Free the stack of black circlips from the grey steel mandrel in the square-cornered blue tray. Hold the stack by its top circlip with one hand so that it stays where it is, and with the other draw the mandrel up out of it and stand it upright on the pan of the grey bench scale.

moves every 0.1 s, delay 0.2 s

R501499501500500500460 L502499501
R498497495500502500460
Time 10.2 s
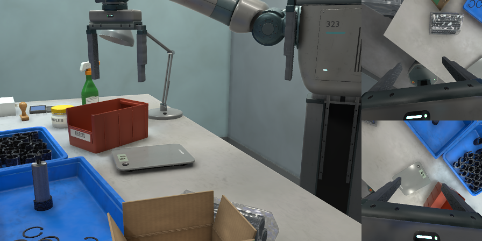C514 R459533491500600500407500538128e477458574 L565523410500600500407500537128e648475406

R493495485499504501460
R486492472498507502466 L501499500
R481491462498510502500
R476489454497512502500
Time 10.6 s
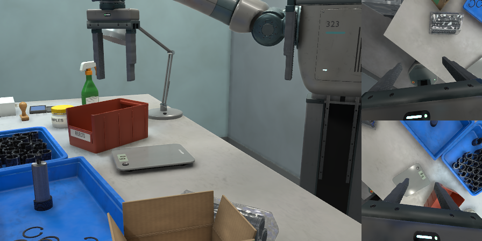C514 R457533488500600500408500540065e478457572 L566523410500600500407500537128e648475406

R474488448497513502500
R472487444496514503500
R471486442496514503500
R470486442496515503500
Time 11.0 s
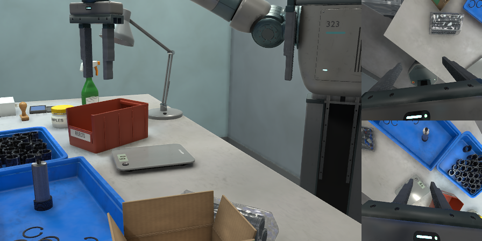C514 R448529471498600498415499553054e478450556 L565523409500600500407500537128e648475406

R469485442496515503500
R470486444496514504500
R472486446496514504500
R475488452496512503500
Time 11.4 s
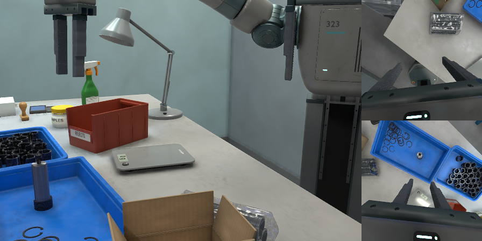C514 R436524448494600494428499569054e482448527 L565523409500600500407500537128e648475406

R478489459496511503500
R485491472497508502500
R492494486
hold
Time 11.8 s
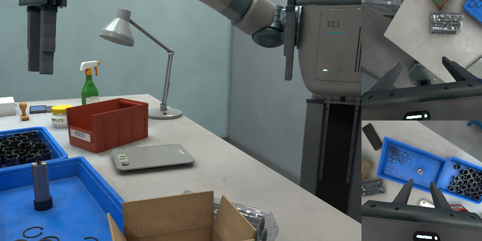C514 R428521434490599492437500577054e485452511 L565523409500600500407500537128e648475406

hold
hold
R502499501
hold
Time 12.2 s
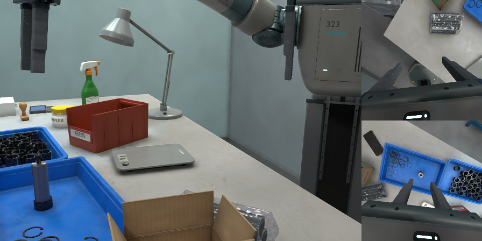C514 R427521432490599491439500579054e486454506 L565523410500600500407500537128e648475406

L502500501
R502502501e502506494 L502503501e498506500
R502508501e502513494 L502509501e498512500
R502516501e502521494 L501517501e498519500
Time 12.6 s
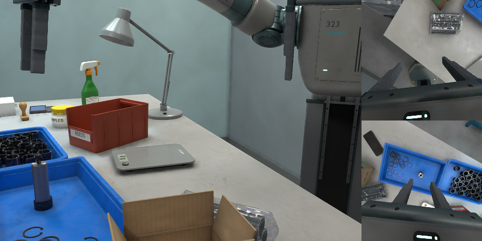C514 R427521432489599491439500579054e486454506 L565523410500600500407500537128e648475406

R502524501e500527495 L501524500e498525500
R502527501e500529496 L501527500e498527500
R502527501e500529496 L501528501e499528500
R502523501e501528495 L502524501e498526500
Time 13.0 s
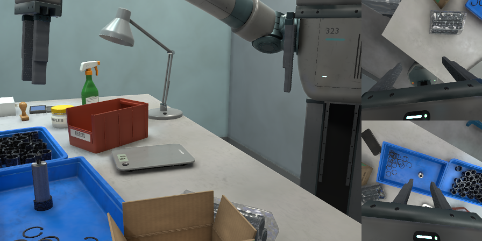C514 R427527432489599491439500579054e486459506 L565529409500600500407500537128e648480406

R502522501e501528495 L502523501e498525500
R502521501e501528495 L502521501e498524501
R502522501e501528495 L502523501e498525501
R502521501e501528495 L501522501e498525501
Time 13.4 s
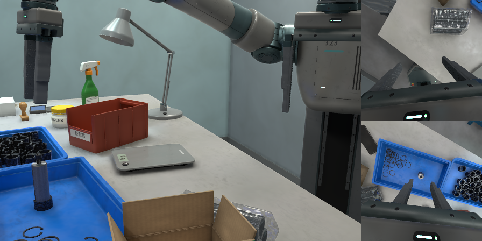C514 R427538432489599491439500579054e486469506 L565540410500600500407500537128e648491405

R502522501e501528495 L501522501e498525501
R502522501e501528495 L501522501e498525501
R502522502e501528495 L502522501e498525501
R501522501e501529495 L502523501e498526500
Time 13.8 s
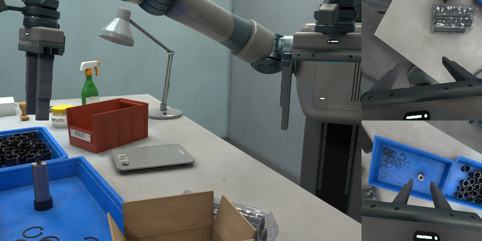C514 R427546432489599491439500579054e486478506 L565548410500600500407500537128e648500405

R502521501e501528495 L502522500e498525500
R502522501e501528495 L501522500e498525500
R502519501e501527495 L501520500e498523501
R502514501e502524494 L501515501e497519502
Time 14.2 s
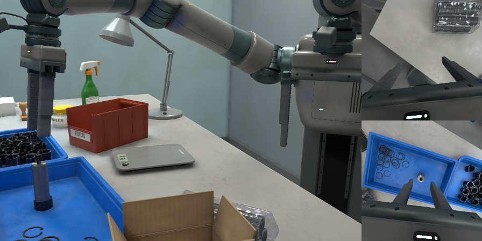C514 R427554432489599491439500579054e486486506 L566556409500600500407500537128e648508405

Re502516494 Le498512502
hold
hold
hold
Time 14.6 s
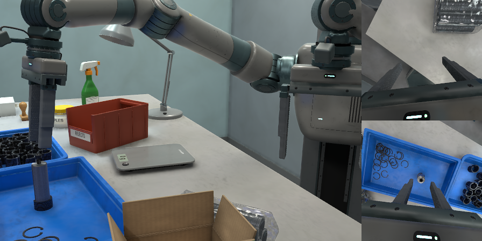C514 R427558432489599491439500579054e486491506 L565560410500600500407500537128e648512406

hold
R501501501
R500511500
R499523499500500501500
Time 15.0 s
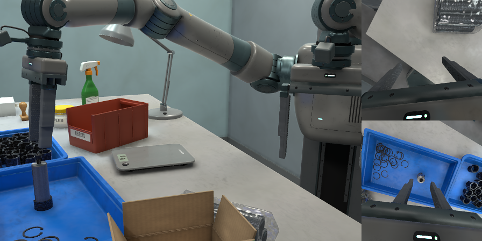C514 R427558432489599491439500579054e486491506 L565560410500600500407500537128e648512406

R498533498
R498536498
R498533498
R500526499
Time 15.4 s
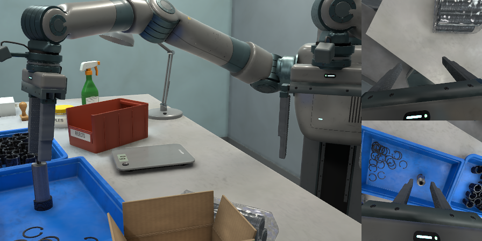C514 R426567431489599492439500579054e485494505 L565560410500600500407500537128e648513406

R501515499
hold
R501500501
hold
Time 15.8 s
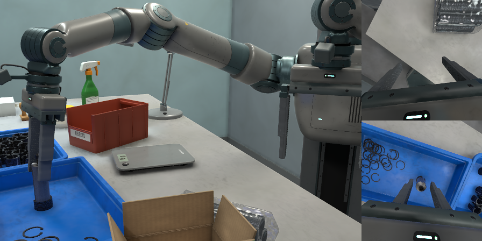C514 R425576430489599492439500579054e483498505 L565560410500600500407500537128e648513406

hold
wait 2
R503498501
R503497501
hold
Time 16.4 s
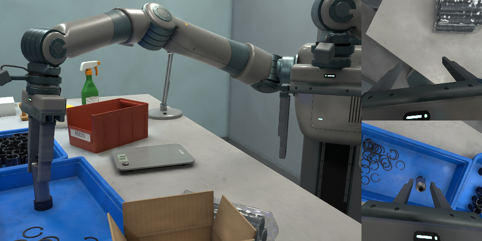C514 R425576430489599491439500579054e483498505 L565560410500600500407500537128e648513406

hold
R502498501
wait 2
R502498501500500500460
R502498501500500500460
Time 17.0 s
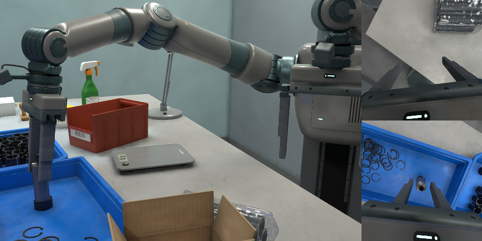C514 R425575430489599491439500579054e483498505 L565560410500600500407500537128e648513406

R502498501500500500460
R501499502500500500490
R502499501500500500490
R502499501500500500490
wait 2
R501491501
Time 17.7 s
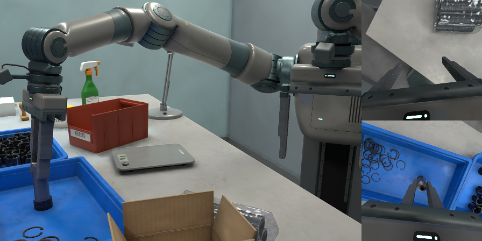C514 R425575430489599492439500579030e483498505 L565560410500600500407500537128e648513406

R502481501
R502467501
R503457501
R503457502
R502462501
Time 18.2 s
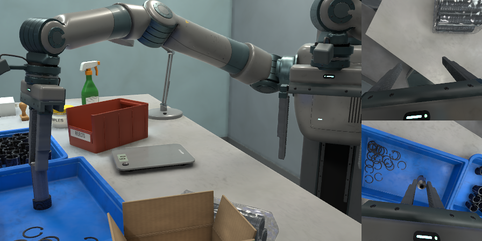C514 R425569430489599491439500579031e484496505 L565560410500600500407500537128e648513406

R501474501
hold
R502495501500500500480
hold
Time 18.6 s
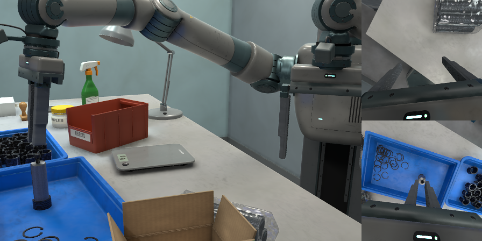C514 R425557430489599491438500579020e487493503 L565560409500600500407500537128e648513406

hold
R502498501500500500540
R502499501500500500540
R502499501500500500539
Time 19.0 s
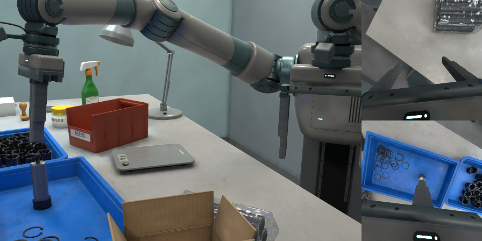C514 R425556430489599491439500579015e487493503 L565560410500600500407500537128e648513406

hold
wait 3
R502503501
R501509502
R500518502
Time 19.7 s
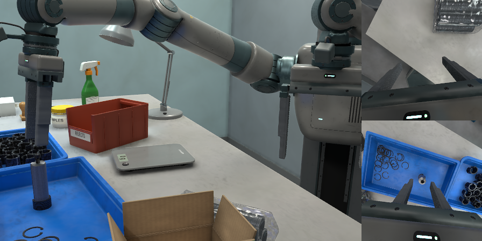C514 R426557430489599491438500579054e487493503 L565560410500600500407500537128e648513406

R500525502
R500530502
R500532502
R499529502
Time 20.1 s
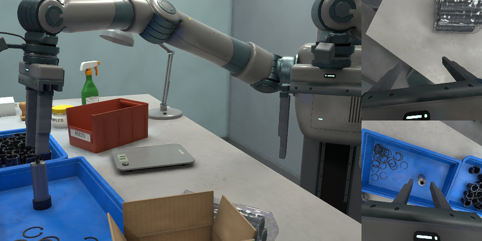C514 R425564431489599492439500579054e485496504 L565560410500600500407500537128e648513406

R500525502
R500516501
R501507501
hold
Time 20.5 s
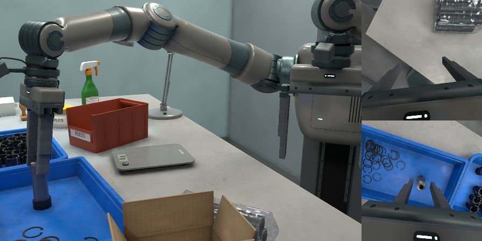C514 R424573431489599492439500579054e483499505 L565560410500600500407500537128e648513406

hold
hold
R502499501500500501460
R502499501500500501460
